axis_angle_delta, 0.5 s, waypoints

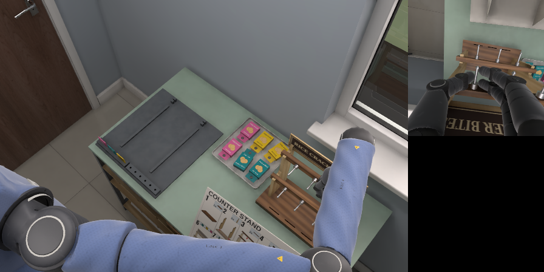R 701 -723 299, 1 0 -100, 11 99 0, 7, tips 0 -14 177, 15 15 178, -15 16 178. Base. Camera 18 -694 1620, 43 31 -85, 52 -85 -4

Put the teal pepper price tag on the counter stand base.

position: 0.0 0.0 0.0; gripper: 1.9; thumb: 0.0 -0.7 0.0; index: 0.0 0.5 0.0; middle: 0.0 0.4 0.0
base: 0.0 0.0 0.0
